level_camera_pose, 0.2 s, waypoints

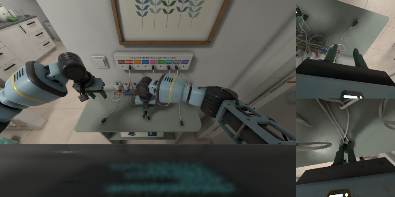R -14 546 340, 0 99 -10, 100 0 1, 13. L -259 396 340, 0 98 19, -100 0 -1, 50. Base. Head 0 51. Camera 605, 0 77 63, 100 0 0
R496637335500599490600500501013 L435599335500598519400500499050 B500500500 E500500

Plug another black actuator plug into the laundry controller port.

R498628336497599487595499470000 E500499
